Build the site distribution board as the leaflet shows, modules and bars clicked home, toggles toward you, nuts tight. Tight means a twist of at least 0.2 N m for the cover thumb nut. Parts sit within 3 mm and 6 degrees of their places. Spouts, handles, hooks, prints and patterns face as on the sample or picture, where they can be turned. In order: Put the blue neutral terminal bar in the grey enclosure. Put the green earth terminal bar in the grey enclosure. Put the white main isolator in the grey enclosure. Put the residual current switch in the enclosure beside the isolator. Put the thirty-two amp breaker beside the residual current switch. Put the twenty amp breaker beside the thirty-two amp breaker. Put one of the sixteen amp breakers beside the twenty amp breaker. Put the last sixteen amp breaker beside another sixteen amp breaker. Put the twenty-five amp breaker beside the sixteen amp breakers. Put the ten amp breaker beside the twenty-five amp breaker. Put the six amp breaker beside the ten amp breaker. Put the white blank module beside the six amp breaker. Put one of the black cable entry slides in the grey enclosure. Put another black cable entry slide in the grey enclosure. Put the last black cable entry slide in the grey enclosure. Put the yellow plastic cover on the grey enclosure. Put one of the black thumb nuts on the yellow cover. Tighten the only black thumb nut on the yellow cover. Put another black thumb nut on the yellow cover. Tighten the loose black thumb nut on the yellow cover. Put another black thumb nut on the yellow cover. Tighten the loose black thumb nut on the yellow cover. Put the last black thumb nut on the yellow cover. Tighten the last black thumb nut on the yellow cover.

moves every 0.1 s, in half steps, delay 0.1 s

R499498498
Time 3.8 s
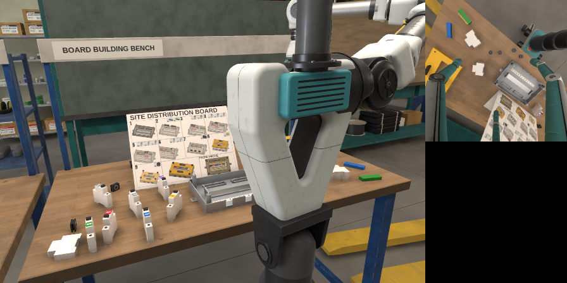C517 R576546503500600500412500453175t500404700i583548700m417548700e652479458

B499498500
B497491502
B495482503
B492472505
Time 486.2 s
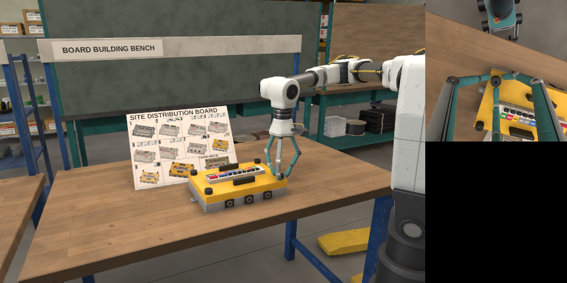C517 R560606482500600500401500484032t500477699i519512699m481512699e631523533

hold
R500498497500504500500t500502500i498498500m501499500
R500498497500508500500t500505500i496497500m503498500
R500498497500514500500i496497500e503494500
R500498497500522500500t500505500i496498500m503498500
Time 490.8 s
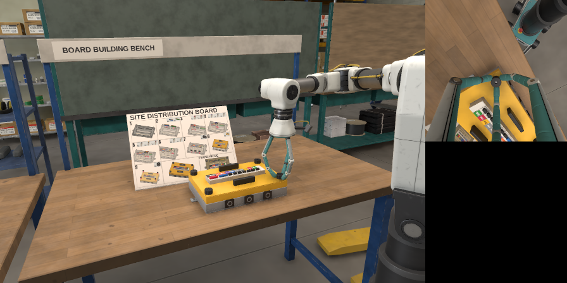C517 R560606482500600500437500422023t500483699i515508699m484510699e632531533

R497498498500412500500t500499500i501501500m498501500
R500498497500382500500t500498500i502502500m498501500e510492503
R500498497500362500500t500498499
R501498498500354500500i502501500
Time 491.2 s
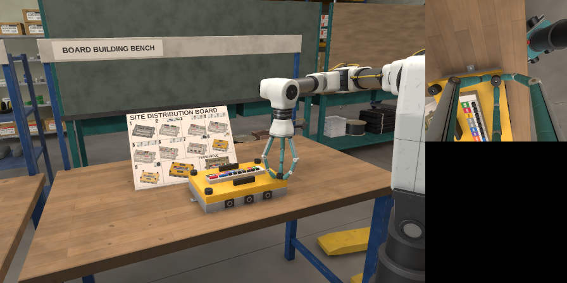C517 R560606482500600500487500401028t500480699i517510699m482512699e632530533

R500498497500350500500t500498500i502501500m499500500e508486503
R500498497500350500500
R501498496500348500500i501501500m499500500
R501498496500348500500t500499501
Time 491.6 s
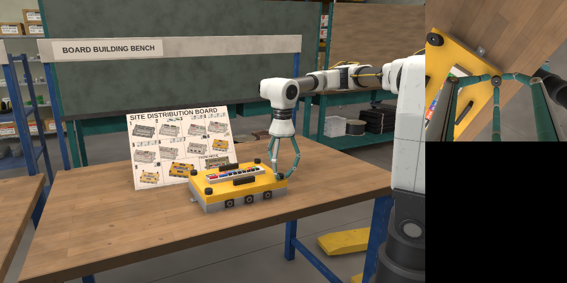C517 R560606482500600500562500422031t500478699i519511700m481512699e632529533

R500498497500348500500
R500498497500348500500m499500500e506490502
R500498497500348500500
R501498498500348500500
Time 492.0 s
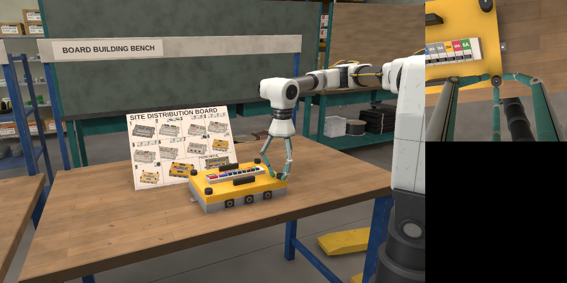C517 R560606482500600500600500492032t500478700i519511700m481512699e632527533

R500498497500348500500
R500496497500350500500e506490502
R500496497500350500500
R500498497500348500500
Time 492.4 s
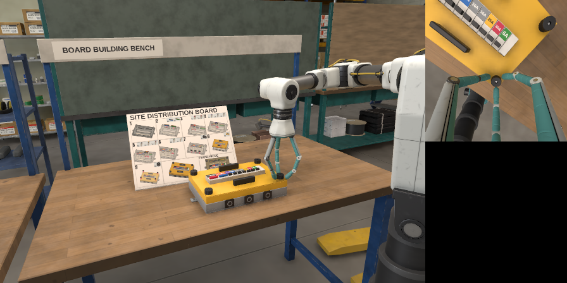C517 R560606482500600500574500567032t500478700i519511700m480512699e631526533

R501498496500348500500
R501498496500348500500e506490502
R500498497500348500500
R501498498500348500500
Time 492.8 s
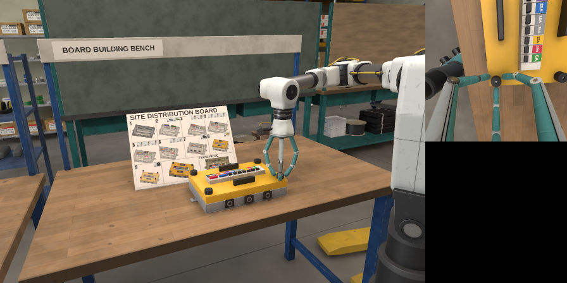C517 R560606482500600500502500600032t500478700i519511700m480512699e631525533

R501498498500348500500
R502498497500348500500
R501498496500348500500e509492502
R500498497500352500500
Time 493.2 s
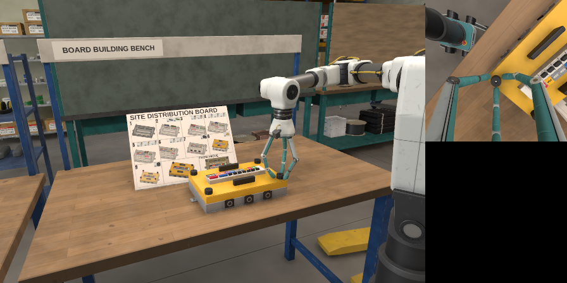C517 R560606482500600500428500570032t500478700i519511700m480512699e632524533

R500498497500368500500
R500498497501386498500
R500498497501402498500
R500498497500414500500
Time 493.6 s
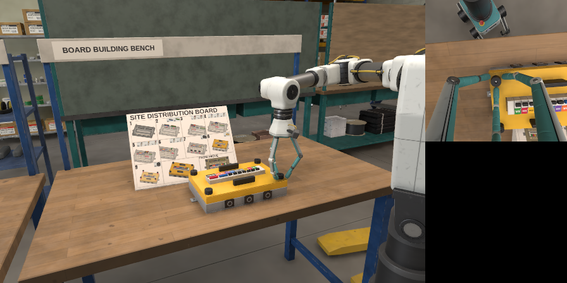C517 R560606482500600500401500511032t500478700i519511700m480512699e631523533

R500498497500438500500
hold
hold
hold
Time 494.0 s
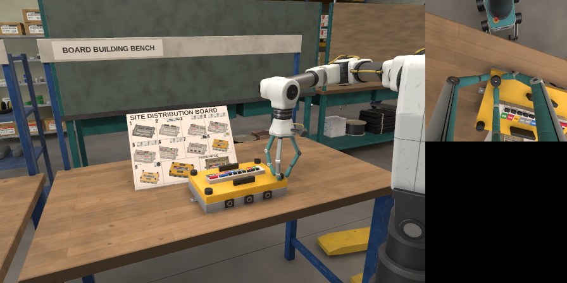C517 R560606482500600500401500484032t500478700i519511700m480512699e631523533

hold
hold
R500498497500504500500t500503500i497499500m501499500
R500498497500508500500t500505500i496497500m503498500
R500498497500514500500t500505500i496497500
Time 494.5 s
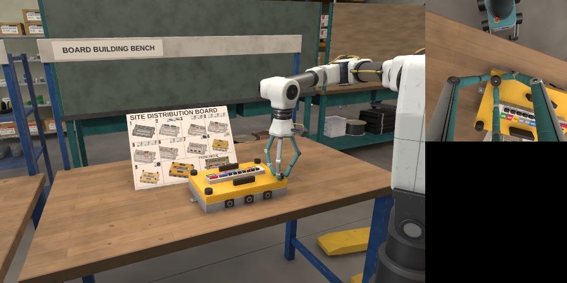C517 R560606482500600500401500485027t500480700i517510700m482511699e631523533

R500498497500520500500t500505500i496497500m503498500
R500498497500540500500t500500499i495498500m503498501e503496500
R500498497500564500500i499500500m503498501
R500498497500596500500m504497500
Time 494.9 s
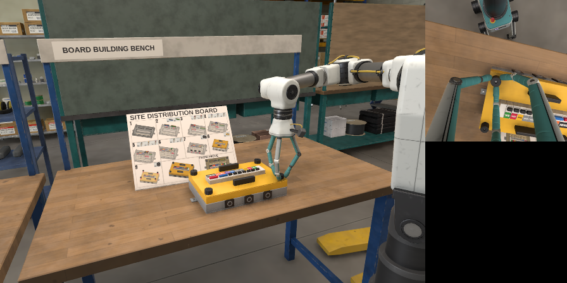C517 R560606482500600500400500503023t500481699i515507700m485509700e631523533

R501498498500620500500t500504499i493497498m505497498
R502498497500636500500t500510498i487493495m510493495
R502498497501644498500t500511497i486492495m511491495e503504500
R501498496501648498500t500511497i484491494m513489494
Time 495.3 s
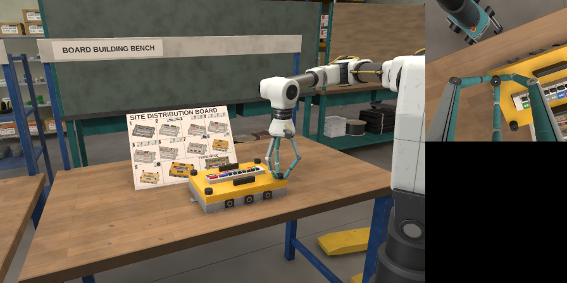C517 R560606482500600500424500565020t500483699i513508700m488510699e632524533

R501496496500650500500t500512496i482490493m514487493
R501496496500650500500t500514496i480489492m516486493
R501496496500650500500t500516495i479487491m518484492
R501496496500648500500e507504501
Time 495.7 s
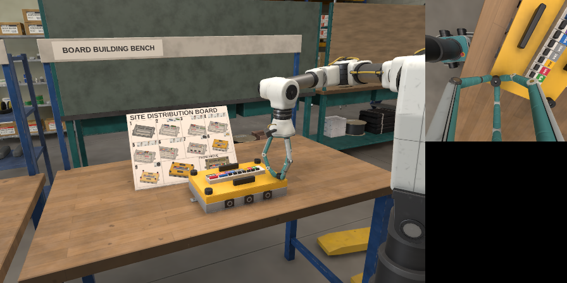C517 R560606482500600500494500600019t500484699i513508699m488510699e632525533

R501496496500648500500
R501496496500648500500
R501496496500650500500
R499496494500650500500
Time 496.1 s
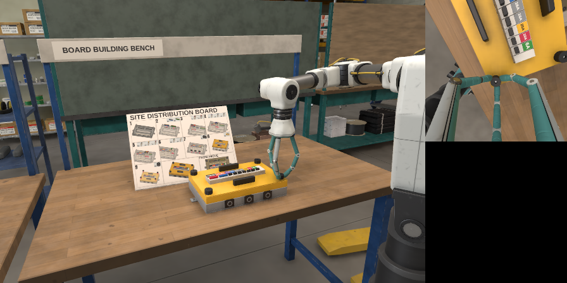C517 R560606482500600499567500574019t500484699i513508699m488510699e632526533

R499496494500650500500e506506499
R499496494500650500500
R498496496500650500500m516483492
R498496496500648500500
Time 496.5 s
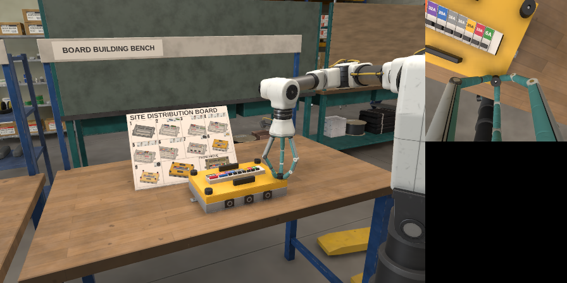C517 R560606482500600499600500502019t500483699i513508699m488510699e632527533

R498496496500648500500e506508499
R498496496501648498500
R498496496501650498500
R498496496500650500500
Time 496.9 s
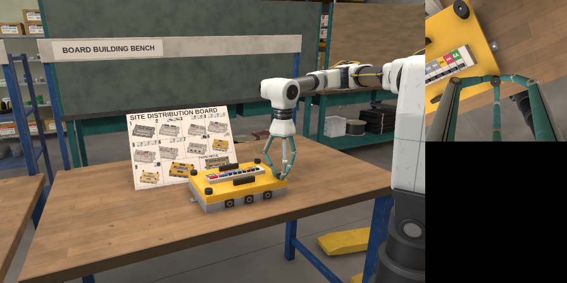C517 R560606482500600499572499430018t500483699i513508699m488509699e632529533

R497496498502650501500e507504501
R498496499502650501500
R498496499500646500500
R498496499500630500500
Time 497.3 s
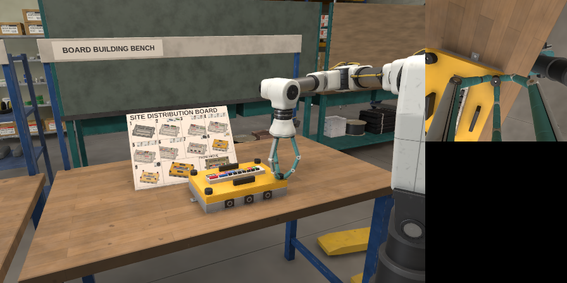C517 R560606482500600500500500400019t500483699i513508699m488509699e632530533

R498496499500612500500
R498496499500598500500
R498496499500586500500e509500502
R498496499500562500500
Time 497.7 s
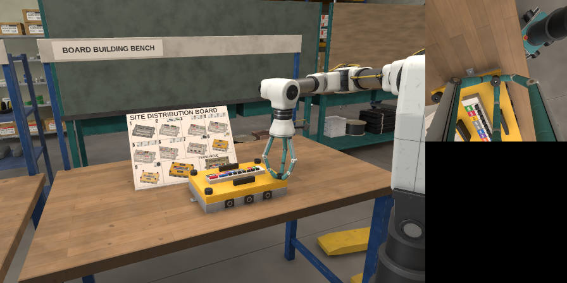C517 R560606482500600500446500416019t500483699i513508699m488509699e633532533

hold
hold
R501496498
hold
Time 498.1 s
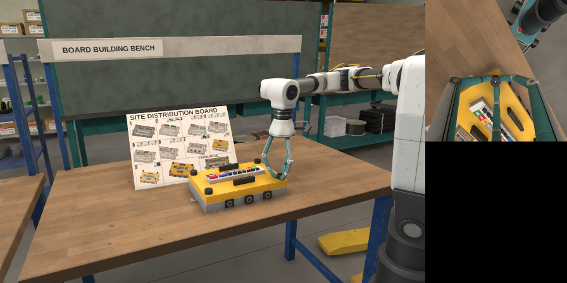C517 R560606482500600500433500426019t500483699i513508699m488509699e632531533

hold
R501496498500494500500t500512496i484491494m512487495
R501496498500486500500t500504499i495497498m504496498
R501496498502468501500t500499500i501500500m499500500
R498498499502448501500t500499500i501500500m499500500
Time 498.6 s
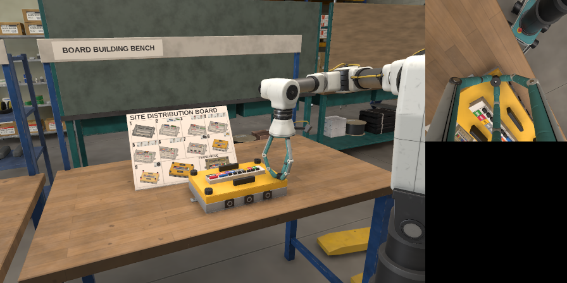C517 R560606482500600499436499423020t500483699i513509700m486510700e633531533

R500498497502414501500t500498500i502500500m499501500
R500498497501384498500t500498500m499501500
R500498497501364498500t500496500i503500500m497502500
R500498497500354500500t500497500e506488502
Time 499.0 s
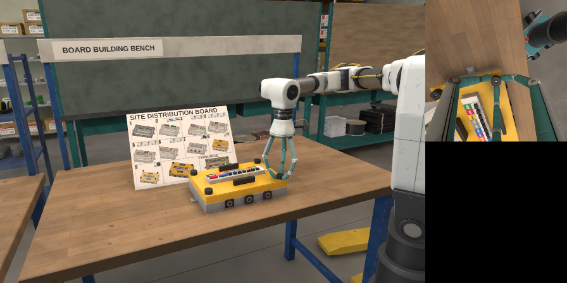C517 R560606482500600500477500403025t500480699i516510700m485511700e632530533

R500498497500350500500t500499500i504502500m497501500
R501498496500348500500
R501498496500348500500
R500498497500348500500m499499499
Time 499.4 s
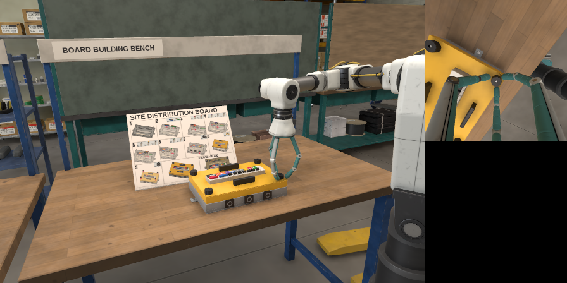C517 R560606482500600500554500416032t500478699i520512700m482512700e632529533

R500498497500348500500t500499500e502488501
R501498498500348500500
R500498497502348501500m499500500
R500498497500350500500
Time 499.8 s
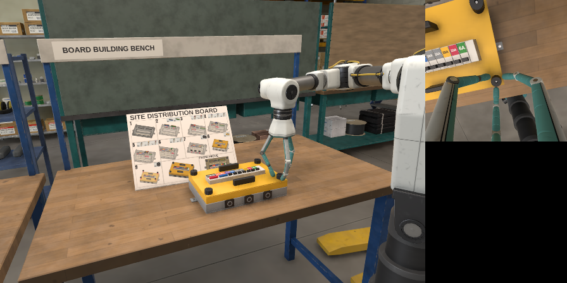C517 R560606482500600500598499482033t500477699i520512700m481511699e632527533

R500496497500350500500
R500496497500348500500e506490502
R500498497500348500500
R501498496500348500500
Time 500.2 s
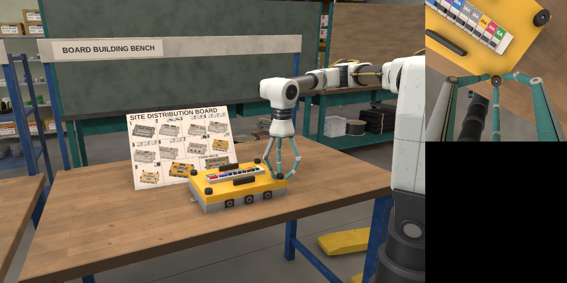C517 R560606482500600500581500559033t500477699i520512700m480511699e631526533

R501498496500348500500
R500498497500348500500e504490501
R501498498500348500500
R501498498500348500500
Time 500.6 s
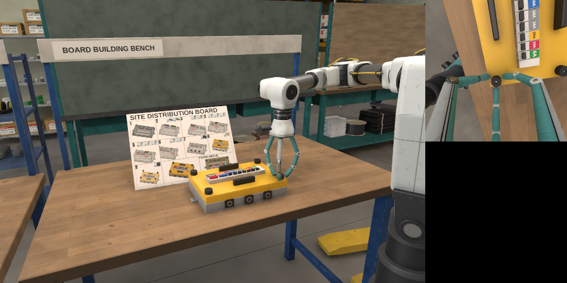C517 R560606482500600500512500599033t500477699i520512700m480511699e631525533

R501498496500348500500
R500498497500348500500
R500498497500348500500e504488501
R500498497500352500500
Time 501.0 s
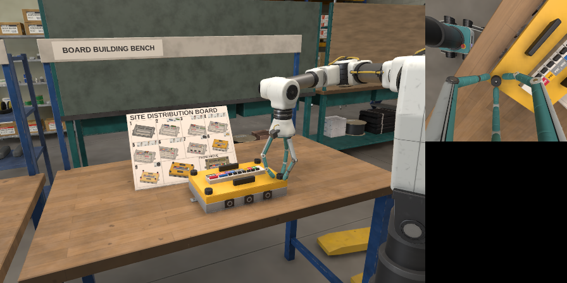C517 R560606482500600500436500577033t500477699i520512700m480511699e631524533

R500498497500368500500
R500498497500386500500
R500498497500402500500
R500498497500414500500
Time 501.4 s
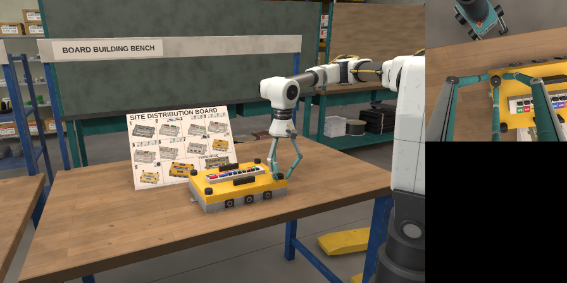C517 R560606482500600500401500517033t500477699i520512700m480511699e631523533

R501498498500438500500
hold
hold
R501498496
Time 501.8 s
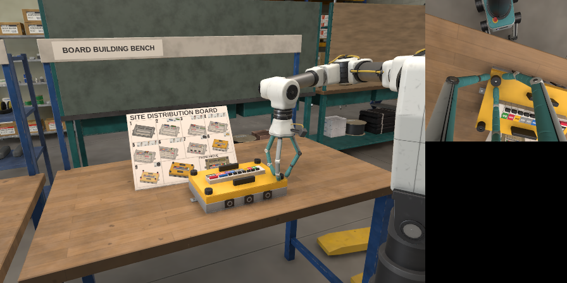C517 R560606482500600500401500485033t500477699i520512700m480511699e632523533

hold
hold
hold
R500498497500504500500t500502500i497498499m501499500
R500498497500508500500t500504500i495497499m503498500
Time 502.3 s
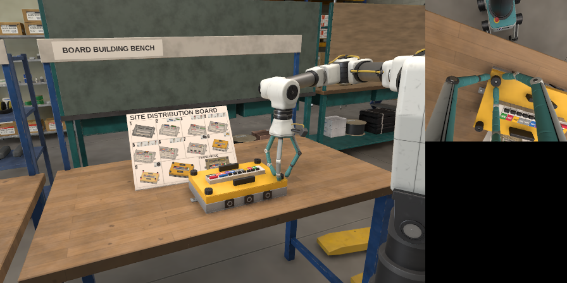C517 R560606482500600500401500484033t500477699i520512700m480511699e632523533

R500498497500514500500i495497500
R500498497501522498500t500504500i496498500m503498500
R500498497501542498500t500504500i496497500m503498500
R500498497500566500500i500499500m503498501
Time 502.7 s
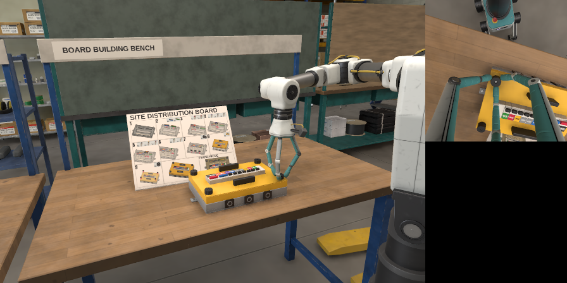C517 R560606482500600500400500492023t500482699i515509700m484509699e631523533

R500498497500596500500t500504499i493497498m506497499e507500501
R501498498502622501500t500513495i481491492m517490493
R500498497500638500500t500521492i472486488m525484488
R500498497500648500500
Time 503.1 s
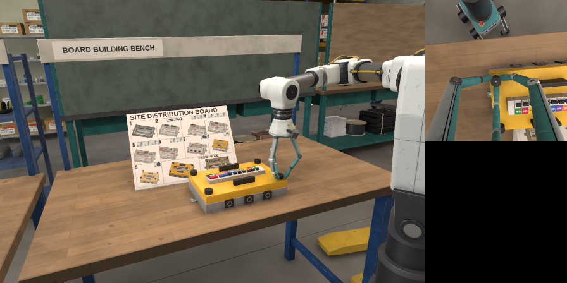C517 R560606482500600500409500542020t500484699i514508699m486509699e631523533

R500496497500650500500i473485488
R500496497500652500500m524483488e509504502
R500496497500652500500t500520492i473484487
R501496496500652500500t500521492m525482487
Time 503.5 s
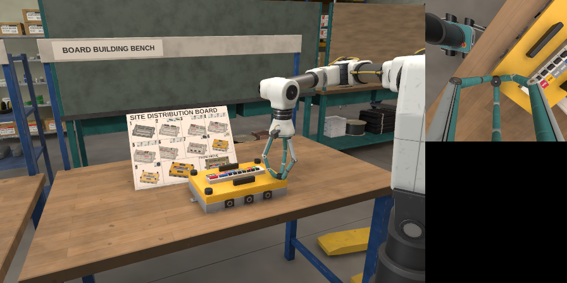C517 R560606482500600500467500594019t500484698i513508699m486509699e632525533

R501496496500652500500i472483487m526482487
R501496496500652500500i472483486e506506499
R501496496500652500500t500522492i471482486m527481486
R501496496500652500500
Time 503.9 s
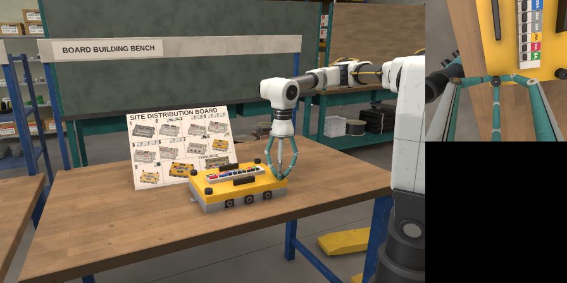C517 R560606482500600500546500589018t500484698i513508699m486509699e632526533

R501496496500652500500
R501496496500652500500e506506499
R501496496500652500500
R498496496500652500500
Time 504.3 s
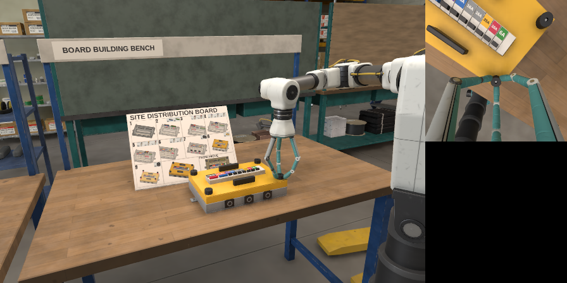C517 R560606482500600500596500527018t500484698i513508699m487509699e632527533

R498496496500654500500m526480486
R498496496500654500500e507508501
R498496496500652500500
R498496496500648500500
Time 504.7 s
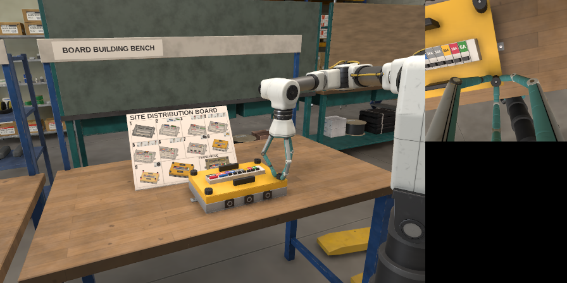C517 R560606482500600500585500448018t500484698i513508699m487509699e632528533

R500496497500632500500
R500496497500614500500e506504499
R500496497500600500500
R500496497500592500500m525479486
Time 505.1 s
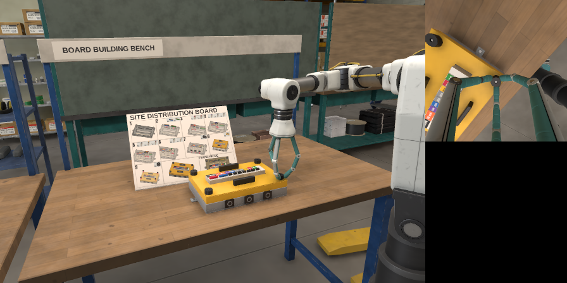C517 R560606482500600500531500405018t500484698i513508699m487509699e632530533

R500496497500590500500
R500496497500588500500
R500496497500588500500
R500494497500588500500e506502499
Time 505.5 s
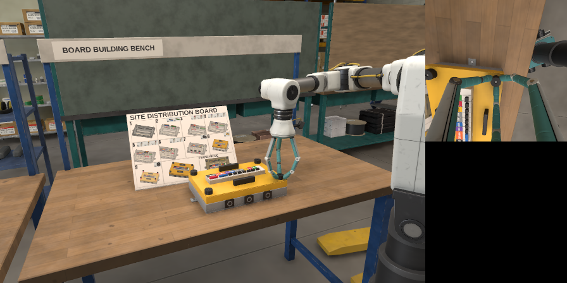C517 R560606482500600500484500401018t500484698i513508699m486508699e633531533

R500494497500588500500
R500496497500582500500
R500496497500560500500
R500496497500536500500i469485485m524477486
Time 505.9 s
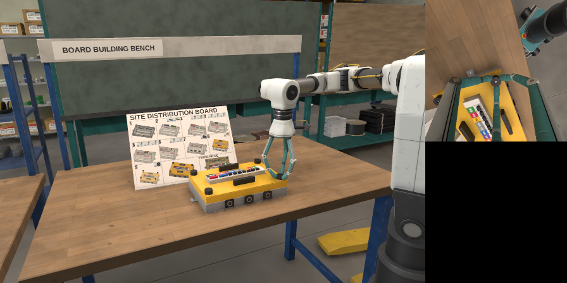C517 R560606482500600500442500419019t500484698i514506699m487509698e633531533

hold
Ri467487485m523479487
hold
hold
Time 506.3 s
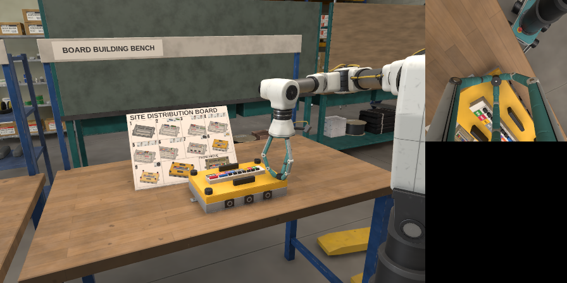C517 R560606482500600500434499425018t500484698i515505699m487508698e633532533

R501496496500496500500t500517494i474491490m518484491
R501496496500488500500t500506498i491497497m506494497
R501496496502472501500t500499500i501500500m499500500
R501496496503450500500t500499500i501500500m499501500
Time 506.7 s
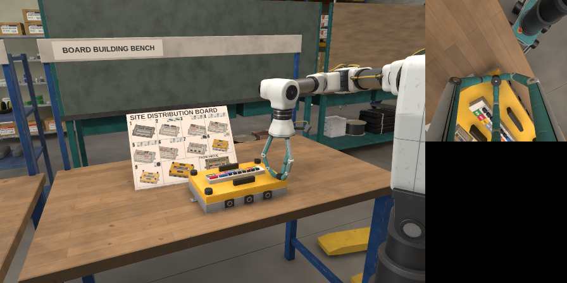C517 R560606482500600499438499422021t500483699i516506700m486508698e633532533

R502496497503420500500t500499500i501501500m499501500
R502496497501392498500t500498500i502501500m499501500e508490503
R501498498500374500500t500498500i502501500m499501500
R500498497500364500500
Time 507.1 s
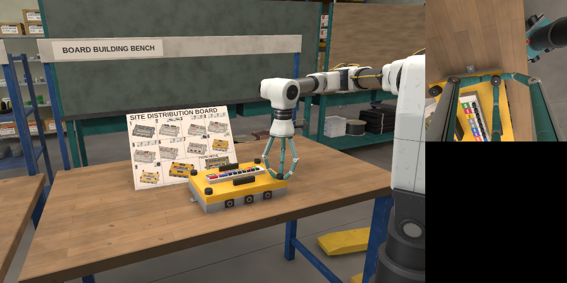C517 R560606482500600500483500401026t500480699i518508700m484509699e632530533

R500498497500360500500i502502500m499501500e506488502
R500498497500358500500t500499500m498501500
R500498497500358500500i501502500m498501501
R500498497500358500500t500498501i500502500m498501501
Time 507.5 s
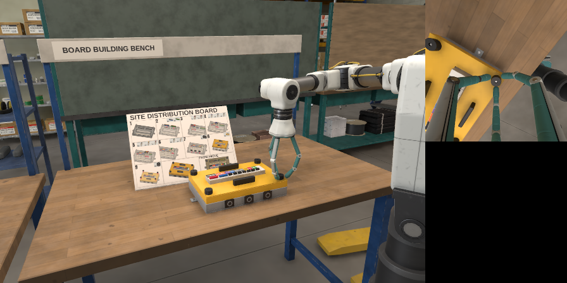C517 R560606482500600500555500417030t500479699i520510700m482510699e632529533

R500496497500358500500
R500496497500362500500e506490502
R500498497500376500500
R500498497500394500500
